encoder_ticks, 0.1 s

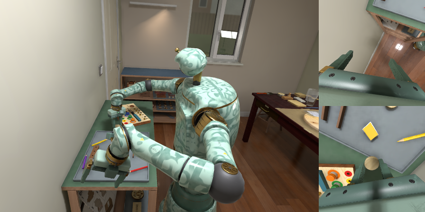R joints 79 51 -79 100 -137 106 65, 500 -272 66, 1 0 -100, 78 63 1, 40. L joints 121 80 -105 118 110 -85 -18, 486 372 220, 42 -9 -90, -90 -16 -41, 105. Torso joints 299. Base. Camera 367 873 735, -11 -90 -41, -99 10 6
2951,2627,1152,3184,490,3258,2789,40,3426,2959,857,3394,3298,1080,1845,105,299,0,0,2048

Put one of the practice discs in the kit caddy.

2945,2711,1160,3199,515,3242,2730,38,3426,2959,857,3394,3298,1079,1846,105,299,0,0,2048
